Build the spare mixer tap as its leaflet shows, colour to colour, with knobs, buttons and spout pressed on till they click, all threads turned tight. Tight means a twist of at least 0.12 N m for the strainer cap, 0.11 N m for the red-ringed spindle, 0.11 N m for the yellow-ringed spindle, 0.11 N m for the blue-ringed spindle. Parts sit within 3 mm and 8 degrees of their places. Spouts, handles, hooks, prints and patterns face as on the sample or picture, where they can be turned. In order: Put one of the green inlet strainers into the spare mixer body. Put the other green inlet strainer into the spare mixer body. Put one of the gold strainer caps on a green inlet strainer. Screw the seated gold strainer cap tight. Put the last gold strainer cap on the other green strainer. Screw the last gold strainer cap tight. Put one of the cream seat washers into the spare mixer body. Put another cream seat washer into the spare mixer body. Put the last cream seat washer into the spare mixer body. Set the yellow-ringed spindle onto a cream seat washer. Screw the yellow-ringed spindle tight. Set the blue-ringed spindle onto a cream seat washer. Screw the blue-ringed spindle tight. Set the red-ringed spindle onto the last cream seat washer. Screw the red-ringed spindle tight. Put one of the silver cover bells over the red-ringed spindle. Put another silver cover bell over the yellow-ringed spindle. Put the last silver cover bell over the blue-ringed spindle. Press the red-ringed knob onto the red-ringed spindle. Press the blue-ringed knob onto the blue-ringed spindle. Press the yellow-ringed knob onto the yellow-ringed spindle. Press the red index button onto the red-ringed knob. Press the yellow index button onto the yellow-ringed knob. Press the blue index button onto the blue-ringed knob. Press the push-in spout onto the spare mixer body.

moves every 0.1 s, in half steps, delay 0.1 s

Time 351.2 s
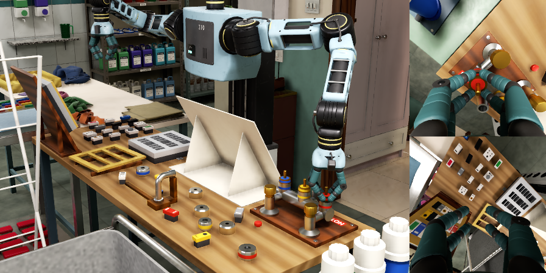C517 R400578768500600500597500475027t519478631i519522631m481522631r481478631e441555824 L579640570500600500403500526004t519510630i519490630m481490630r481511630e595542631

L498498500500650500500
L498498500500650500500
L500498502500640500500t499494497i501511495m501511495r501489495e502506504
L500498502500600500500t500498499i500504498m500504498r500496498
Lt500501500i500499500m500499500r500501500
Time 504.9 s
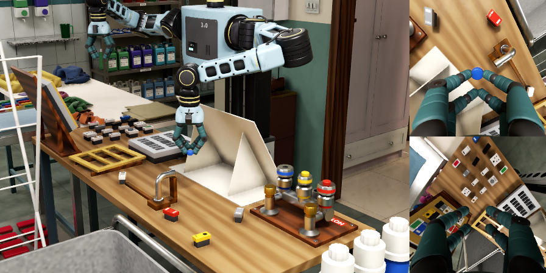C517 R396578773501600500599499484027t519478631i519522631m481522631r481478631e432555833 L490624621499600500400499500015t518515630i519484630m481495627r481507628e562549615

L605468406500468498500
L605468406500468498500e582514554
L605468408500466498500e569518550
L605470412500466498500
L608472419500466498500
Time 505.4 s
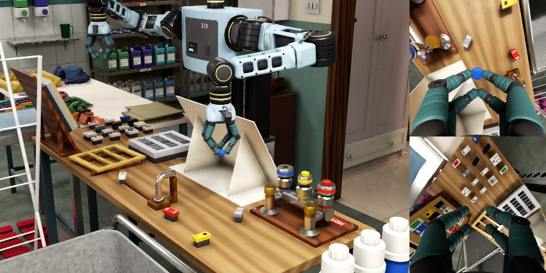C517 R396578773501600500599499484027t519478631i519522631m481522631r481478631e432555832 L512617601499600501403500476015t518515630i519484630m481495627r481507628e582551626

L613480437498468498500
L620488460498468498500
L626500490498468498500
L627510516500466498500e564518588
L614522540500468498500e559516593
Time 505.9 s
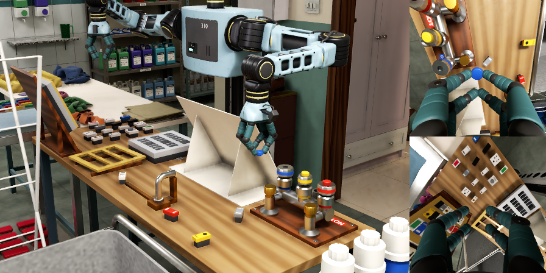C517 R396578773501600500599499484027t519478631i519522631m481522631r481478631e432555832 L536614591499600500412500453015t518515630i519484630m481495627r481507628e594554638

L594532554500470498500e548516591
L564540560500474498500
L542540557500480500500
L522536542502486500500
L510526527
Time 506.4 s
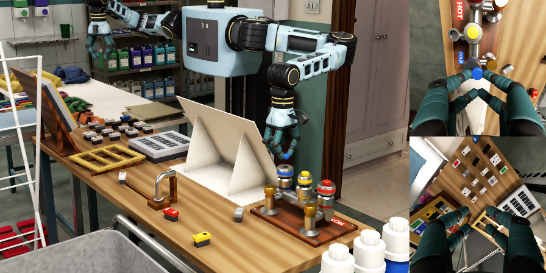C517 R396578773500600500599500484027t519478631i519522631m481522631r481478631e432555832 L553621602500600500423500436015t518515630i519484630m481495627r481507628e604556657

L504516512
hold
hold
hold
hold
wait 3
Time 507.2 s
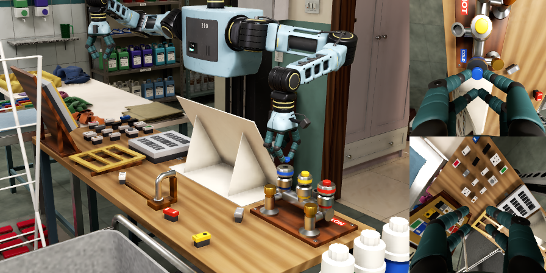C517 R396578773500600500599500484027t519478631i519522631m481522631r481478631e432555832 L554624604500600501424500435015t518515630i519484630m481495627r481507628e605556659

hold
L500500500
hold
L498500502
L500500502
Lt500491497i500517493m500506497
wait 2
L500504500
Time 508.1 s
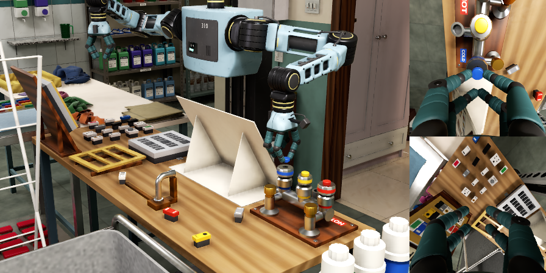C517 R396578773500600500599500484027t519478631i519522631m481522631r481478631e432555832 L553624604500600501424500435015t518515631i519484630m481495627r481507628e605556659

L500508500
L500514502
L501516504
L501516504e500508502
L499514504
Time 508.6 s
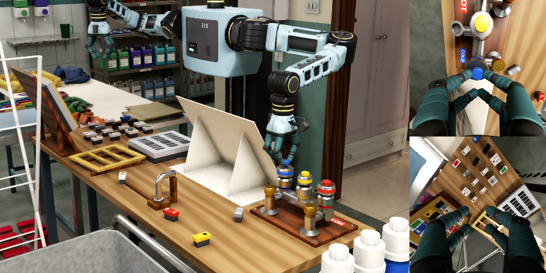C517 R396578773500600500599500484027t519478631i519522631m481522631r481478631e432555832 L553626604500600501424501435015t518515631i519484630m481495627r481507628e605556659

L499510504
L498506502
L500504502
hold
hold
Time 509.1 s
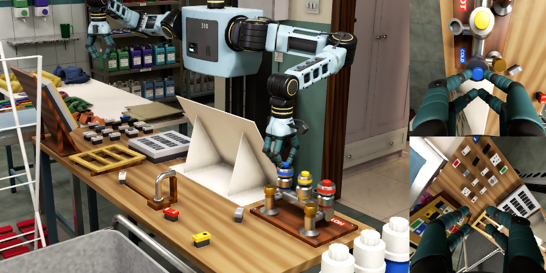C517 R396578773500600500599500484027t519478631i519522631m481522631r481478631e432555832 L553628605500600500424500435015t518515631i519484630m481495627r481507628e605557658

Lt500493497i500513495m500505498r500495498
Lt500498499i500504498m500502499r500498499
Lt500501500i500499500m500499500r500501500
Lt500503500i500497500m500497500r500503500
Lt500505500i500495500m500495500r500505500
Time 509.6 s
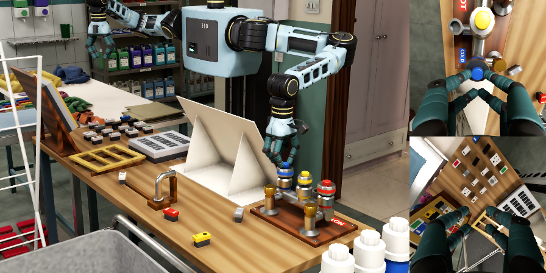C517 R396578773500600500599500484027t519478631i519522631m481522631r481478631e432555832 L553629605500600500424500435016t518516630i519483630m481494628r481507628e605557659

Lt500507501i500493501m500489502r500510502
Lt500507501i500493501m500488503r500511503
Lt500507501i500493501m500490503
L500500500t500506501i500493501m500493502r500506502
L502492500t500502501i500497501r500504501
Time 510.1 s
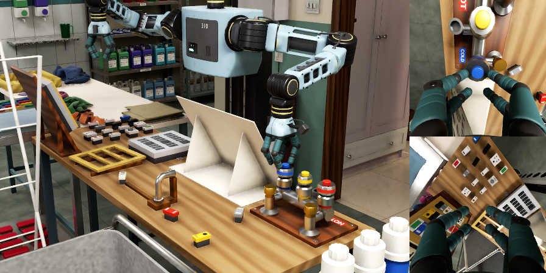C517 R396578773500600500599500484027t519478631i519522631m481522631r481478631e432555832 L553629605500600500424500435032t518524631i519476631m481481630r481519631e605557659

L502482502t500494500i500506500m500504500r500496500
L502482502t500487500i500513500m500510500r500495500
Lt500487499i500513499m500507500
Lt500494499i500508499r500495500
Lt500496500i500506500m500503500r500495500
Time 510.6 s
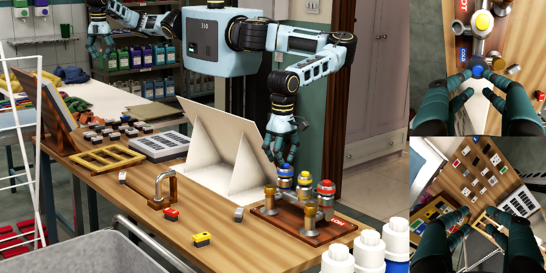C517 R396578773500600500599500484027t519478631i519522631m481522631r481478631e432555832 L553626605500600500424500435016t518515631i519483631m481486631r481516631e605557659

Lt500499500i500501500m500501500r500499500
Lt500490496i500514494m500515494r500486494
Lt500499500i500501500m500501500r500499500
Lt500493497i500511495m500510495r500488495
L500502502t500504502i500496502m500496502r500504502
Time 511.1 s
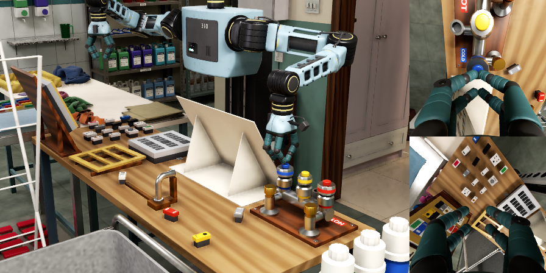C517 R396578773500600500599500484027t519478631i519522631m481522631r481478631e432555832 L553626605500600501424500435000t518508630i519492629m481493629r481508629e605557659

L500506500i500497502m500496502r500503502
L502510500
L502516500i500497502
L502522500t500504502i500496502
L502528498t500505502i500495502
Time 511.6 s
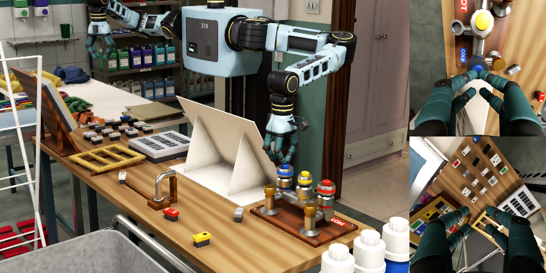C517 R396578774501600500599499484027t519478631i519522631m481522631r481478631e432555832 L553626605500600500424500435000t518508630i519492629m481489631r481511631e605556659

L504530498i500494503
L503530496t500506503
Lt500507504i500493504
L503530496
Lt500508504i500492505
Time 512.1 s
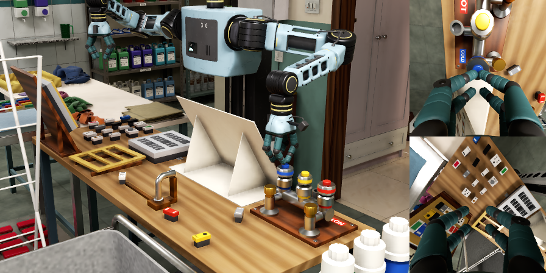C517 R396579774501600500599499484027t519478631i519522631m481522631r481478631e432555832 L553627605501600498424500435000t518508629i519492629m481489631r481511631e605556658

Lt501509504i500491505
Lt501510505
Li500490505
L503526496t500511505i500489505
L503522496i500488506
L502516498t500512505e500506502
L502508498t501513505i500487506e501508504
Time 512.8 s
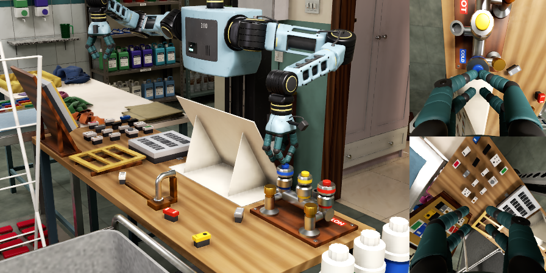C517 R396578774501600500599499484027t519478631i519522631m481522631r481478631e431555832 L553627605501600498424500435000t519508630i519492630m481489631r481511631e605556659

L502504498i500486505
L500502498t500513502i500480504m500495500r500505500
L502502500502500502500t500505498i500472503m500490500r500510500
Lt499501497i500471502
Li500494498
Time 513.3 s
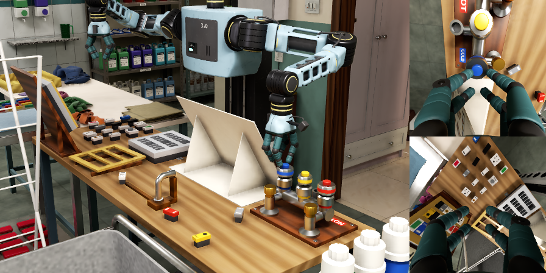C517 R396578773501600500599499484027t519478631i519522631m481522631r481478631e432555832 L553626605501600500424500435020t519522634i519485633m481487631r481513631e605557659

Li500507497
Lt500499499i500512497
L500502500
L500508500
L500514500t500495500i500506500m500505500r500495500
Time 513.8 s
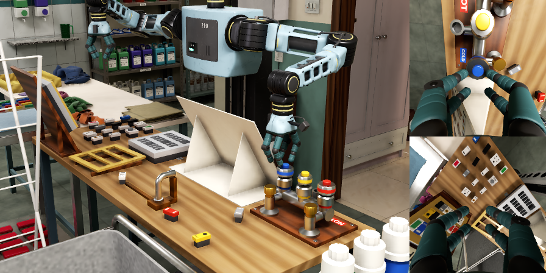C517 R396578773500600500599500484027t519478631i519522631m481522631r481478631e432555832 L553627605500600500424500435029t518521631i519476632m481479631r481521631e605557659

hold
Lt500495500i500505500r500495500
Lt500496500i500505500m500504500r500496500
Lt500497498i500505498m500505498r500495498
Lt500492497i500512496m500511496r500488496
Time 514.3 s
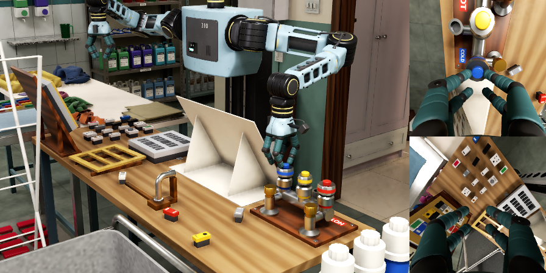C517 R396578773500600500599500484027t519478631i519522631m481522631r481478631e432555832 L553628605500600500424500435017t518516631i519482631m481484631r481516631e605557659

Lt500488495i500519492m500517492r500483492
Lt500488495i500519492m500515493r500485493
Lt500487495i500520492m500511495r500489495
L500498502
L502494500
Lt500489496i500518492m500508496r500492496
